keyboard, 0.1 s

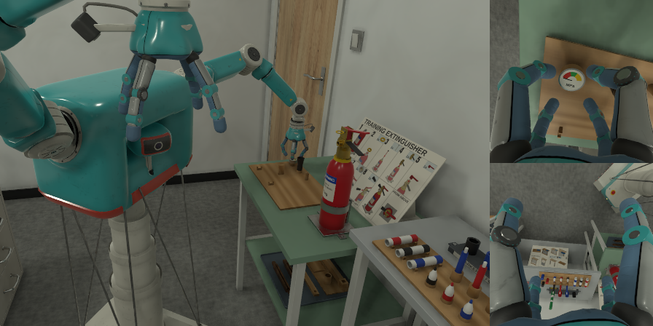R -92 145 454, 0 100 0, 39 0 92, 126, tips 0 -73 123, 72 0 123, 0 72 123, -72 0 123. L 238 621 1454, -1 100 0, 97 1 -25, 50, tips 0 32 123, 32 0 123, 0 -32 123, -31 0 123. Base. Camera 683, 2 42 91, 100 -4 0

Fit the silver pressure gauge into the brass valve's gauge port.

L> f4
